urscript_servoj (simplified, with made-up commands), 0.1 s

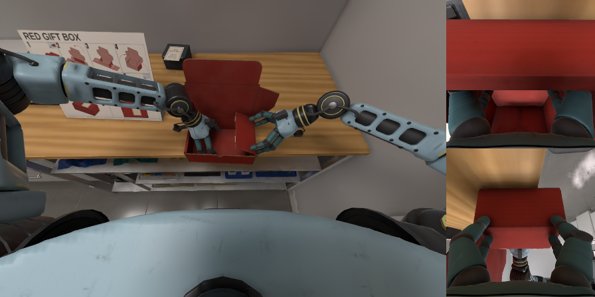R joints 56 72 -71 123 -69 49 37, 389 -116 926, 4 74 -68, -100 5 0, 96, tips 18 -56 131, 19 56 131, -19 57 131, -19 -58 131. L joints 105 34 -124 112 -78 43 65, 402 41 863, -2 -34 -94, 100 -6 0, 97, tips 18 56 131, 19 -57 131, -19 -56 131, -19 56 131. Torso joints 679. Base. Head 0 63. Camera 113 -1 1359, 46 0 -89, -1 -100 0
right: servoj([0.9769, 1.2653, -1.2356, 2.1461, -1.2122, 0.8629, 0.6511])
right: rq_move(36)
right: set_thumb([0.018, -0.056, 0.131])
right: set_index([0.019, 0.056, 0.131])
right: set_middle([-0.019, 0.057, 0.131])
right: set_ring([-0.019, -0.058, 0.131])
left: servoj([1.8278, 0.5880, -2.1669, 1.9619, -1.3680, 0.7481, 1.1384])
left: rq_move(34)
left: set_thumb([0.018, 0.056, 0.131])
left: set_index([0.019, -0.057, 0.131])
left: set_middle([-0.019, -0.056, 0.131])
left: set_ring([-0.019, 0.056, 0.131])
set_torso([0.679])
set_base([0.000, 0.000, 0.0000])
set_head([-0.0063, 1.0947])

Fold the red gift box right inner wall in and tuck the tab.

right: servoj([1.0808, 1.1632, -1.2735, 2.1560, -1.4211, 1.0191, 0.8997])
right: set_index([0.019, 0.057, 0.131])
right: set_middle([-0.019, 0.054, 0.132])
right: set_ring([-0.019, -0.054, 0.132])
left: servoj([1.8042, 0.5871, -2.1738, 1.9516, -1.3773, 0.7225, 1.1325])
left: rq_move(68)
left: set_thumb([0.019, 0.055, 0.131])
left: set_index([0.019, -0.052, 0.132])
left: set_ring([-0.019, 0.055, 0.131])
set_torso([0.678])
set_head([-0.0054, 1.0930])
